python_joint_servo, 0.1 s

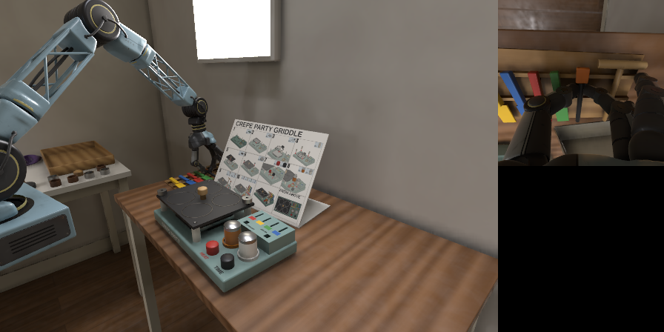R joints -19 47 -17 89 8 44 19, 809 70 33, 4 -11 -99, 96 -28 7, 5, tips 0 -15 176, 30 101 174, 0 13 178, -30 98 175. Torso joints 469. Base. Camera -57 -807 484, 75 56 -34, 59 -81 -3
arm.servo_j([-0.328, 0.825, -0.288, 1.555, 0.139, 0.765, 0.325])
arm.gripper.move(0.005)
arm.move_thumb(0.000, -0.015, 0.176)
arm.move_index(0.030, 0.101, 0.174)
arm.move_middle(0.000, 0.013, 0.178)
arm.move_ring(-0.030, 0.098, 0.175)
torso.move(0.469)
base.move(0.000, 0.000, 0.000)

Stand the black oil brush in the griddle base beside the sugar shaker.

arm.servo_j([-0.332, 0.798, -0.291, 1.572, 0.137, 0.755, 0.326])
arm.gripper.move(0.000)
arm.move_thumb(0.000, -0.005, 0.171)
arm.move_index(0.030, 0.100, 0.174)
arm.move_middle(0.000, -0.004, 0.170)
arm.move_ring(-0.030, 0.095, 0.176)
